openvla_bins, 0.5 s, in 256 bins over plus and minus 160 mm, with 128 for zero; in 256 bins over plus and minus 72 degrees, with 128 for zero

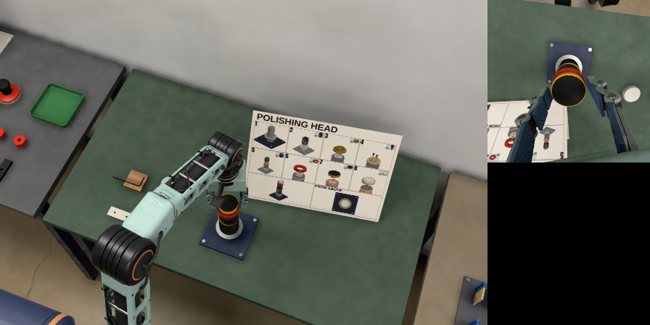R -42 105 1533, 0 48 88, -100 1 0, 63. Base. Camera 1614, 0 -48 -88

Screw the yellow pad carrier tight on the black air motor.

128 128 128 128 77 35 116 128 128 128
